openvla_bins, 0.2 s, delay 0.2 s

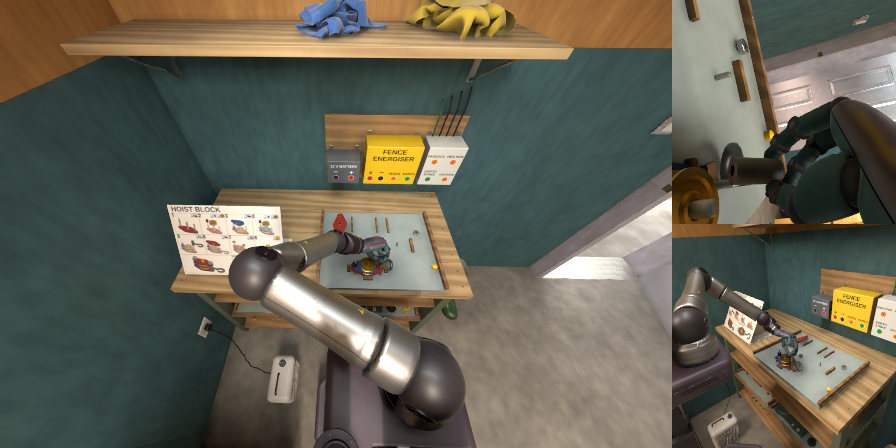R 182 132 862, 53 73 43, 74 -65 18, 2, tips 15 37 124, 27 63 126, 5 45 120, -10 43 56, -22 42 51. Base. Camera 864, 0 -63 -78

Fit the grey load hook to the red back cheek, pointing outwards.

128 128 128 128 128 128 0 128 128 128 128 128 128 128 128 128 128 128 128 128 128 128 128 128 128
